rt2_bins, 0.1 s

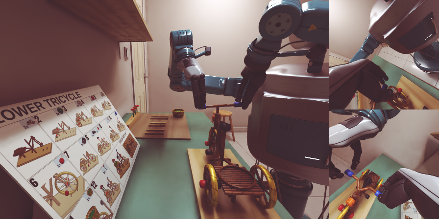R 523 -229 1023, -15 14 -98, 75 66 -1, 4, tips 15 39 122, 19 59 125, 4 58 125. L 439 -132 1021, 13 -17 -98, 88 47 3, 26, tips 15 -26 124, 21 -67 125, 4 -67 126. Base. Camera 923 10 1121, -69 -67 -25, -69 72 -1

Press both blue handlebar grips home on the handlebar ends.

0 128 128 128 128 128 128 225 128 125 128 128 131 128 128 131 128 128 128 128 128 128 128 184 128 127 128 128 128 128 128 128 128 128 128 128
